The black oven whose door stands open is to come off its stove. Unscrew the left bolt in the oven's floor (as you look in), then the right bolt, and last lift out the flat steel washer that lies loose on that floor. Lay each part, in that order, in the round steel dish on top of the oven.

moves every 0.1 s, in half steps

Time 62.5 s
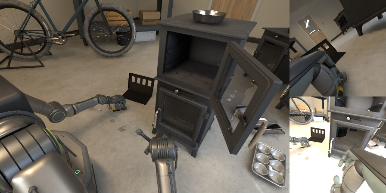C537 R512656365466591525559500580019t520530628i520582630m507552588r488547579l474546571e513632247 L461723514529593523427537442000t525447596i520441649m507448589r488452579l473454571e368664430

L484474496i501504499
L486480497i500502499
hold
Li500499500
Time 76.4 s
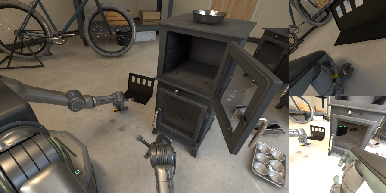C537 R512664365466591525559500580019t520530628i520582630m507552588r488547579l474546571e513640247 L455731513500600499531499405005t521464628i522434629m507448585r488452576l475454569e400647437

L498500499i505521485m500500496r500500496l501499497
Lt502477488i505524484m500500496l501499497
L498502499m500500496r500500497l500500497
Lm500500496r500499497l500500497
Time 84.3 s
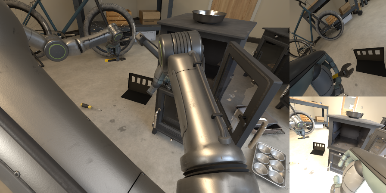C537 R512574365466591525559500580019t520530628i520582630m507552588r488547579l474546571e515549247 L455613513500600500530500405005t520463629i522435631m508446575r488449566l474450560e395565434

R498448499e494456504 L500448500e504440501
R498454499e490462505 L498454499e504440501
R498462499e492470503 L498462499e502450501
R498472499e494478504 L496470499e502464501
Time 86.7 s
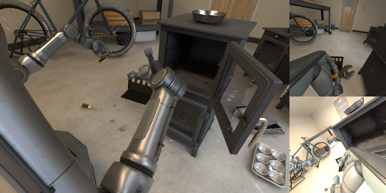C537 R491574393425538555559500581019t520530628i520582630m507552588r488547579l474546571e480578269 L446596481562576481477494403005t518463628i522434631m507446575r488449566l474450560e352586407

R457524556525502535500 L491482433492526454500
R456524558525500535500 L502480432487524455500
R458524559526500533500 L511478431485524456500
R460522560524500533500 L522476431482522457500
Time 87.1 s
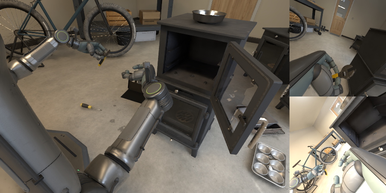C537 R484577403420514559559500580019t520530628i520582630m507552588r488547579l474546571e467586280 L446592470575558469463497407005t518463628i522434631m507446575r488449566l474450560e343589402

R465522559523502530500 L529474430481520459500
R467518558522502527500 L538472427479518460500
R471518560520500527500 L543472426479516460500
R471516560520500527500 L545472425477516459500
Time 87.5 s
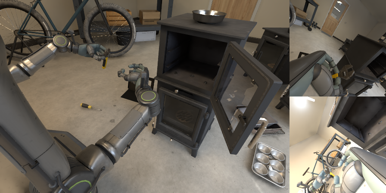C537 R479579412420494560560500580019t520530628i520582630m507552588r488547579l474546571e457590291 L452587458582537456453497412005t518463628i522434631m507446575r488449566l474450560e343590395

R472518562518500526500 L547472426477518459500
R471516564518500526500 L547472426479518460500
R471516564518500526500 L547474428478518462500
R471516564518500526500 L539478436482514468500
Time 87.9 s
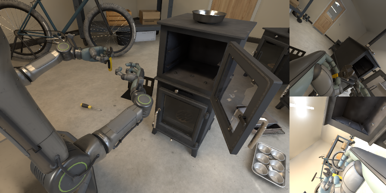C537 R475581422422476558559500580019t520530628i520582630m507552588r488547579l474546571e451591303 L460582446582514445445498417005t518463628i522434631m507446575r488449566l474450560e348590388

R471516564519502524500 L532480450484512475500
R473514560517502522500 L521486467491508484500
R476512553516500521500 L510492485495504492500
R483508534
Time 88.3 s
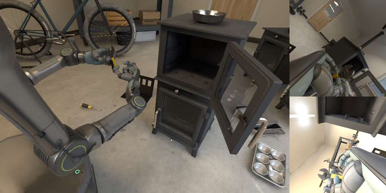C537 R471583432427460555560500580019t520530628i520582630m507552588r488547579l474546571e447590315 L464579439580501440440499420005t518463628i522434631m507446575r488449566l474450560e352590384

hold
hold
hold
Lt505478488
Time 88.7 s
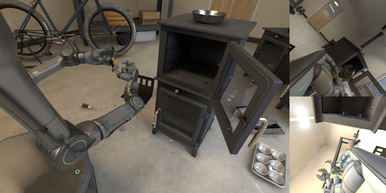C537 R470584434428456554559500580019t520530628i520582630m507552588r488547579l474546571e446590318 L464579439580500440440499420005t518463628i522434631m507446575r488449566l474450560e352590384

hold
hold
hold
R501498498
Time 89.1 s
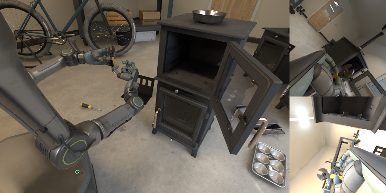C537 R470584434428456554559500580019t520530628i520582630m507552588r488547579l474546571e446590318 L464579439580500440440499420005t519463629i522435631m507446575r488449566l474450560e352590384

hold
hold
R491498507503500499500
R479496516
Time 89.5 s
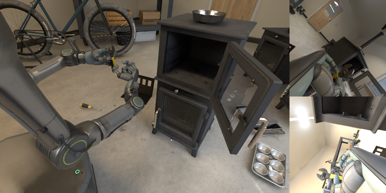C537 R470584434428457554560500580019t520530628i520582630m507552588r488547579l474546571e446590318 L464579439580500440440499420005t519463629i522435631m507446575r488449566l474450560e352590384

R470496523505502498500
R466496523
R466498523503500497500
R466498523503500497500
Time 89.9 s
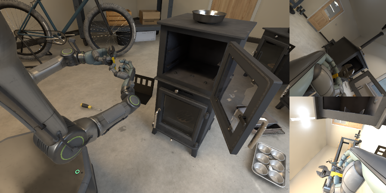C537 R465584438428456553560498580019t520530628i520582630m507552588r488547579l474546571e443590321 L464579439580500440440499420005t519463629i522435631m507446575r488449566l474450560e352590384

R466498521503500497500
R469498520503500497500
R477496515503500497500
hold
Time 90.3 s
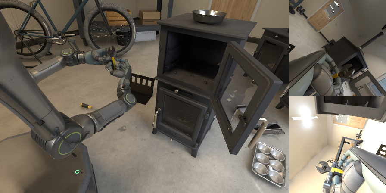C537 R460583441427456552560495580019t520530628i520582630m507552588r488547579l474546571e440589324 L464579439580500440440499420005t519463629i522435631m507446575r488449566l474450560e352590384

R495498502
hold
hold
Rt500503500i500496500
Rt501505500i501495500
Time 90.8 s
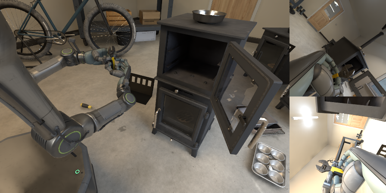C537 R460583442427456552560495580018t520530628i520581630m507552588r488547579l474546571e440589325 L464579439580500440440499420005t519463629i522435631m507446575r488449566l474450560e352590384

Ri501495500
Ri501495500
Rt500502500i500495500
Ri500495500
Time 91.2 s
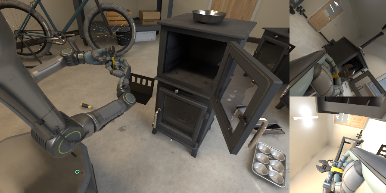C537 R460583442427456552560495580010t521535628i521574630m507552588r488547579l474546571e440589325 L464579439580500440440499420005t519463629i522435631m507446575r488449566l474450560e352590384

Rt500503500i500495500
Rt500498500i501495500
Ri501495500
Ri501494500
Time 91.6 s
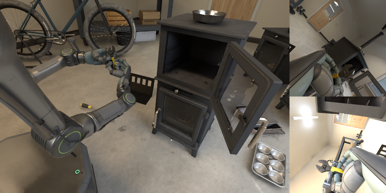C537 R460583442427456552560495580008t521534628i522569630m507552588r488547579l474546571e440589325 L464579439580500440440499420005t520463629i522435631m507446575r488449566l474450560e352590384

Rt501509497i501492495m500500499r500501498l501500498
Rt502519492i503485489m500500496r500500496l501500497
Rt503526487i505480484
Rt502520490i504483488m500500496r500500497l501501497
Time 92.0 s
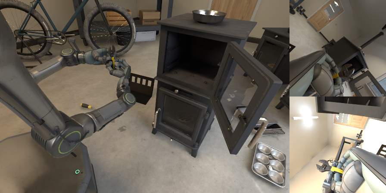C537 R460583442427456552560495580005t521537627i522567630m507552585r488548575l475547569e440589325 L464579439580500441441499420005t520463629i522435631m507446575r488449566l474450560e352590384

Rt501516493i503485490m500500496r500500497l501501497
Rm500500496r500500497l501501497
Rm500500496r500501497l500500497 L499498497
Rt502517492i502482488m500500496r500501497l500500497
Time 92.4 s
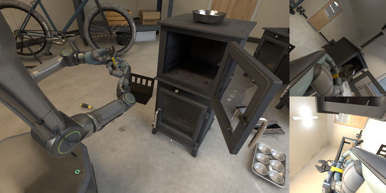C537 R460584442427456552560495580004t521538627i525568630m507552580r489548572l475548565e440589325 L464579439580500441441500420005t519463629i522435631m507446575r488449566l474450560e353590384

Rt502520490i501480486r500501497
Rt502519490i502481486m500500497r499501497l500501497
Rt503516492i504484489m500501497r499501497 Lt504483492i505520485
Rt502512495i502487492m500501497l500501498 Lt501494498i501508496
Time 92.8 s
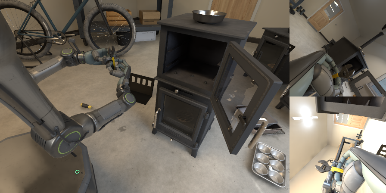C537 R460583442427456552560495580004t520538627i522567630m507552576r488549568l474548561e440589325 L464579439580500441441500420005t519463629i522435631m507446575r488449566l474450560e353590384

Rt501511495i502488492m500501498r500501498l500501499 Lt500501500i501500500
Rt502514494i503486491m500501499r500502499l500501499 Li500499500
Rt501509496i502489493r500502499l500501499 Lt500501500
Ri502490494 Lt501501500i500499500
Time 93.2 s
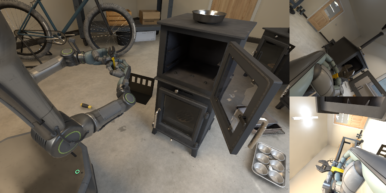C537 R460584442427456552560495580005t520538627i522568630m507554574r488551566l474550560e440589325 L464579439580500440440499420007t519465629i522433631m507446575r488449566l474450560e353590384

Rt501508497 Lt501503499i500497499
Lt500506499i499491499m500501504r500502503l501502502
Lt500508499i498487498m500502508r500501504l500501504
Lt499507500i498488499m500502509r500504505l501503505
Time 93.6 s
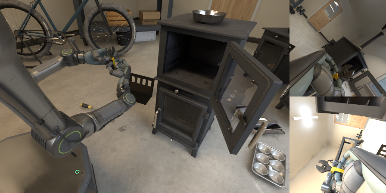C537 R460584442427456552560495580005t520538627i522568630m507554574r488551566l474550560e440589325 L464579439580500440440499420017t520471628i521424630m507448579r488450569l474452562e353590384

Lt500503500m500501508r500502507l501501506
Lt500499500i500498500m500500505r500500505
Lm500500503r500500505l500500504
Lt501497500m500500502l500500502
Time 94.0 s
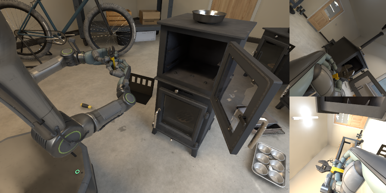C537 R460584442427456552560495580005t520538627i522568630m507554574r488551566l474550560e440589325 L464579439580500440440499420022t519473628i520418630m507449587r488452576l474453569e353590384

Lr500500502l500500502
Lr500500501
Lt500499500r500500501
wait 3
L483498511
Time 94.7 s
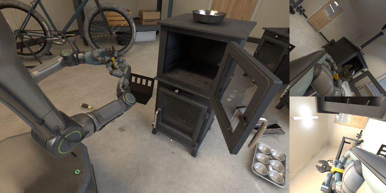C537 R460583442427456552560495580005t520538627i522568630m507554574r488551566l474550560e440589325 L464579439580500440440499420019t520470628i520418630m507449588r488452578l474453571e353590384

L466498523
L444498541
L427498551
L417498561
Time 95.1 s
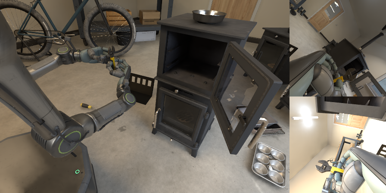C537 R460584442427456552560495580005t520538627i522568630m507554574r488551566l474550560e440589325 L455579445580500440440499420019t520470628i520418630m507449588r488452578l474453571e346590389

L417498561
L438498545
hold
hold
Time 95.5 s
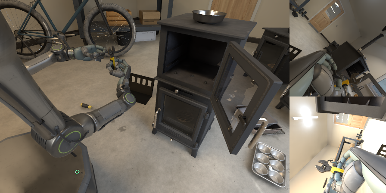C537 R460583442427456552560495580005t520538627i522568630m507554574r488551566l474550560e440589325 L446579452580500440440499420019t520470628i520418630m507449588r488452578l474453571e335590397

hold
hold
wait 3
R513496488491504496500
R526494476481510493500
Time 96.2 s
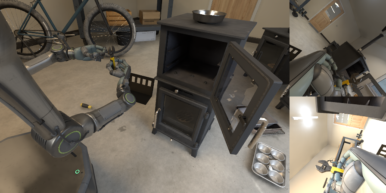C537 R460583442427457552560495580005t520538627i522568630m507554574r488551566l474550560e440589325 L446579452580500440440499420019t520470628i520418630m507449588r488452578l474453571e335590397

R542492462472516489500
R551490455468520488500
R554488452465520485500
R556488453465522485500t502509496i503488492m500500501l501500501
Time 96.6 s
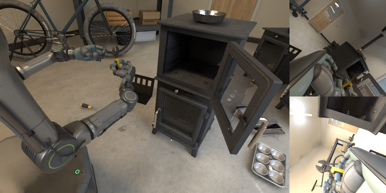C537 R467583436430471565567504574005t520538627i522568630m507554574r488551566l474550560e438591314 L446579452580500440440499420019t520470628i520418630m507449588r488452578l474453571e335590397

R556488453463522484500
R556488453463522486500t502509497i502489493
R556486453463522486500t502509497
R556486455464522487500t502512495i501486491
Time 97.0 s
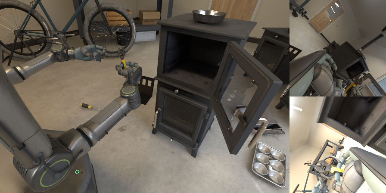C537 R476583429436492576575512564005t520538627i522568630m507554575r488551566l474550560e440592304 L446579452580500440440499420019t520470628i520418630m507449588r488452578l474453571e335590397

R556488455465522485500t503514494i503484490
R555488457463522484500t503517493i504482488
R555488457463522484500t503519491i505480486
R557488457463522486500t503521489i505478484
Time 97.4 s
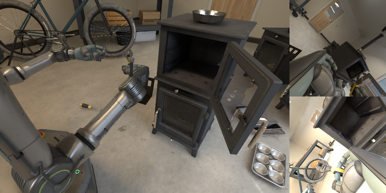C537 R486582423446513583584517552005t520538627i522568630m507554575r488551566l474550560e443592298 L446579452580500440440499420019t520470628i520418630m507449588r488452578l474453571e335590397

R558490460463522486500
R559492463463522486500t504521490
R562494466463522484500
R563496468463522484500
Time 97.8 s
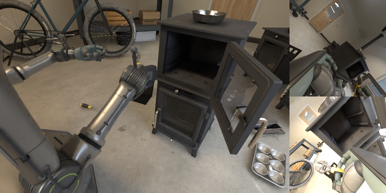C537 R496582416458534584590520538004t520538627i522568630m507554575r488551566l474550560e449591295 L446579452580500440440499420019t520470628i520418630m507449588r488452578l474453571e335590397

R566500472465520485500
R567502476464520487500
R570504479464520487500
R571506482464520487500
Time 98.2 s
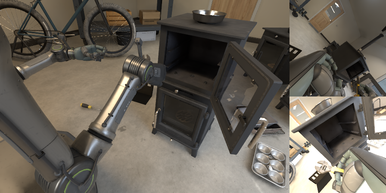C537 R507583412470553580595518524004t520538627i522568630m507554575r488551566l474550560e458590297 L446579452580500440440499420019t520470628i520418630m507449588r488452578l474453571e335590397

R573508483464520487500
R575508483464518487500
R575508483464518487500
R573510483464518487500
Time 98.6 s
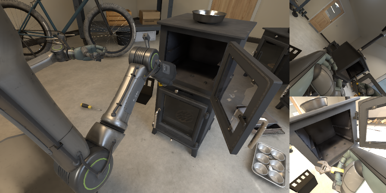C537 R520585409483568571598514510004t520538627i522568630m507554575r488551566l474550560e466588302 L446579452580500440440499420019t520470628i520418630m507449588r488452578l474453571e335590397

R573510483463520486500
R572510485463520486500
R571510486463520486500
R571510486464518487500
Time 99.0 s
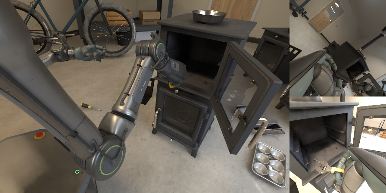C537 R532588405495582557600508497004t520538627i522568630m507554575r488551566l474550560e473586309 L446579452580500440440499420019t520470628i520418630m507449588r488452578l474453571e335590397

R562508489470516489500
R548508491476512491500
R530504494483508494500
hold
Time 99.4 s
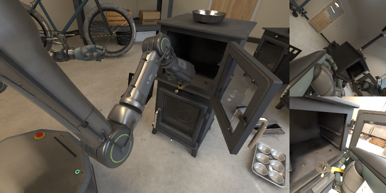C537 R542590403504589545599501489004t520538627i522568630m507554575r488551566l474550560e478583314 L446579452580500440440499420019t520470628i520418630m507449588r488452578l474453571e335590397

hold
R501498498
hold
hold
R501510520496502499500
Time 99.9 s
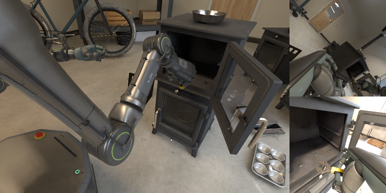C537 R543590403505590544599500488004t520538627i522568630m507554575r488551566l474550560e478583315 L446579452580500440440499420019t520470628i520418630m507449588r488452578l474453571e335590397

R502520539492506499500
R503530559489508500500
R503532565487510499500
R505534566487510499500
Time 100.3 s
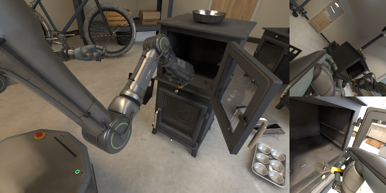C537 R543594410506592539599500485004t520538627i522568630m507554575r488551566l474550560e475582325 L446579452580500440440499420019t520470628i520418630m507449588r488452578l474453571e335590397

R503534565487510499500
R503530561489508500500
R501526554489506500500
R502516535
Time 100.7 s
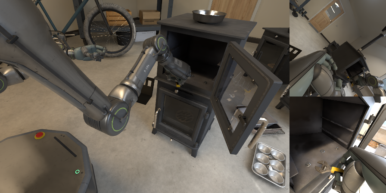C537 R544600420508594532598499480004t520538627i522568630m507554575r488551566l474550560e474579337 L446579452580500440440499420019t520470628i520418630m507449588r488452578l474453571e335590397

hold
hold
hold
hold
R502498511500502500500
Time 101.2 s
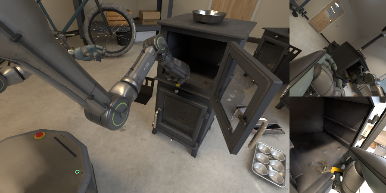C537 R544601422508595531598498480004t520538627i522568630m507554575r488551566l474550560e473578339 L446579452580500440440499420019t520470628i520418630m507449588r488452578l474453571e335590397

R504498523
R506498534
R506498534
R506498534
